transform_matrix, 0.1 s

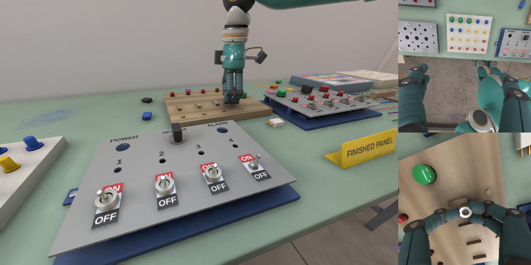R 553 -232 29, 0 -1 -100, -97 26 -1, 13, tips 0 -16 129, 12 14 131, -12 13 130. L 306 315 391, 0 0 -100, 0 -100 0, 126, tips 0 75 145, 12 -74 147, -12 -74 147. Base. Head -18 33. Camera 193 -27 182, 80 -26 -55, -30 -95 0
right matrix: -0.258 -0.966 0.004 0.553 -0.966 0.257 -0.008 -0.232 0.006 -0.006 -1.000 0.029; gripper: 0.013; thumb: 0.000 -0.016 0.129; index: 0.012 0.014 0.131; middle: -0.012 0.013 0.130
left matrix: 1.000 -0.001 0.003 0.306 -0.001 -1.000 0.002 0.315 0.003 -0.002 -1.000 0.391; gripper: 0.126; thumb: 0.000 0.075 0.145; index: 0.012 -0.074 0.147; middle: -0.012 -0.074 0.147
base: 0.000 0.000 0.000
head: -0.309 0.577

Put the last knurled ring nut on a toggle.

right matrix: -0.258 -0.966 0.005 0.554 -0.966 0.258 -0.006 -0.232 0.004 -0.006 -1.000 0.059; gripper: 0.000; thumb: 0.000 -0.015 0.129; index: 0.012 0.011 0.130; middle: -0.012 0.011 0.129
left matrix: 1.000 -0.001 0.004 0.306 -0.001 -1.000 0.001 0.315 0.004 -0.001 -1.000 0.391
head: -0.309 0.574
